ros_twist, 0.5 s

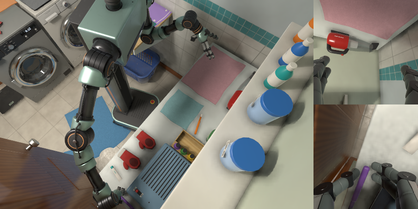R 272 -738 887, 5 -1 -100, -5 100 -1, 20, tips 0 -19 145, 12 18 147, -12 18 147. L 520 239 1147, 76 0 -64, -1 100 0, 126, tips 0 75 145, 12 -74 147, -12 -74 147. Base. Camera 433 -559 2033, -12 35 -93, 94 33 0

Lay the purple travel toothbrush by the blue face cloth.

right_twist: {linear: {x: -0.001, y: 0.000, z: -0.009}, angular: {x: 0.00, y: -0.01, z: -0.01}}
right_gripper: {position: 0.020}
right_thumb: {thumb_x: 0.000, thumb_y: 0.000, thumb_z: 0.000}
right_index: {index_x: 0.000, index_y: 0.000, index_z: 0.000}
right_middle: {middle_x: 0.000, middle_y: 0.000, middle_z: 0.000}
left_twist: {linear: {x: 0.000, y: 0.000, z: 0.000}, angular: {x: 0.00, y: 0.00, z: 0.00}}
left_gripper: {position: 0.126}
left_thumb: {thumb_x: 0.000, thumb_y: 0.000, thumb_z: 0.000}
left_index: {index_x: 0.000, index_y: 0.000, index_z: 0.000}
left_middle: {middle_x: 0.000, middle_y: 0.000, middle_z: 0.000}
cmd_vel: {linear: {x: 0.000, y: 0.000}, angular: {z: 0.000}}
